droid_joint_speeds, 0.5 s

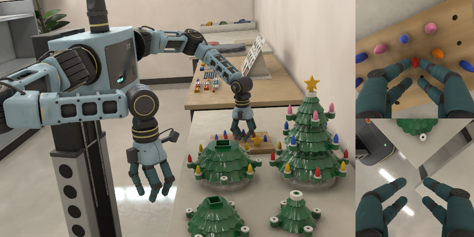R joints 115 95 -122 128 -96 85 -116, 346 -366 965, 0 0 -100, 87 -50 0, 26, tips 19 -21 131, 19 21 131, -19 21 131, -19 -21 131. L joints 78 65 -111 93 -98 58 25, 441 364 803, 0 0 -100, 99 -11 0, 11, tips 18 14 131, 19 -13 132, -19 -12 131, -19 12 131. Torso joints 738. Base. Camera 679 -1049 1406, -33 88 -33, 94 32 -9

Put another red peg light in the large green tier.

[0.00, 0.00, 0.00, 0.00, 0.00, 0.00, 0.00, 0.77, 0.000, 0.000, 0.000, 0.000, 0.000, 0.000, 0.000, 0.000, 0.000, 0.000, 0.000, 0.000, 0.09, 0.09, 0.05, 0.11, 0.01, 0.13, 0.02, 1.00, 0.000, -0.016, -0.008, 0.000, 0.028, -0.014, 0.000, 0.025, -0.013, 0.000, -0.023, -0.012, 0.000, 0.000, 0.000, 0.000]
